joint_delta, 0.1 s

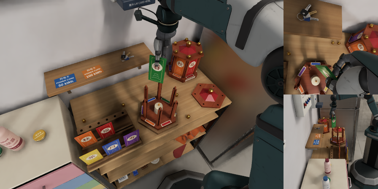R joints 57 20 81 78 36, 355 -391 318, 3 60 -80, -4 -80 -60, 0, tips 20 60 115, 23 70 98, 5 72 104. Torso joints 576. Base. Camera 317 54 730, 13 -58 -80, -98 -20 -1

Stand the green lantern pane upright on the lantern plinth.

R547487532481528500t502510493i500498500m500499500 B500500500
